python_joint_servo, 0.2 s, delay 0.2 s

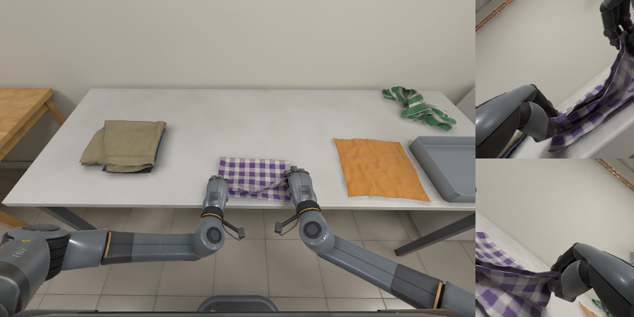R joints 0 52 -53 104 -73 -48 121, 508 -172 870, 71 3 -71, 71 4 71, 0, tips 17 41 122, 24 56 124, 6 56 124, -13 51 121. L joints 31 40 -91 93 -56 -73 123, 507 47 835, 71 -4 -70, -70 6 -71, 0, tips 15 -37 124, 24 -49 125, 6 -50 125, -13 -48 121. Torso joints 715. Base. Head 0 52. Camera 126 0 1464, 62 0 -78, 0 -100 0
right.servo_j([0.004, 0.915, -0.928, 1.810, -1.274, -0.830, 2.106])
right.gripper.move(0.000)
right.move_thumb(0.017, 0.041, 0.122)
right.move_index(0.024, 0.056, 0.124)
right.move_middle(0.006, 0.056, 0.124)
right.move_ring(-0.013, 0.051, 0.121)
left.servo_j([0.548, 0.697, -1.592, 1.625, -0.978, -1.277, 2.143])
left.gripper.move(0.000)
left.move_thumb(0.015, -0.037, 0.124)
left.move_index(0.024, -0.049, 0.125)
left.move_middle(0.006, -0.050, 0.125)
left.move_ring(-0.013, -0.048, 0.121)
torso.move(0.715)
base.move(0.000, 0.000, 0.000)
head.move(-0.001, 0.902)

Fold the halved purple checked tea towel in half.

right.servo_j([-0.006, 0.879, -0.947, 1.732, -1.420, -0.909, 2.224])
right.move_thumb(0.018, 0.051, 0.118)
right.move_index(0.023, 0.048, 0.121)
right.move_middle(0.006, 0.053, 0.122)
left.servo_j([0.546, 0.695, -1.598, 1.592, -1.059, -1.314, 2.187])
left.move_thumb(0.018, -0.057, 0.117)
left.move_index(0.023, -0.038, 0.120)
left.move_middle(0.006, -0.043, 0.121)
head.move(-0.003, 0.902)
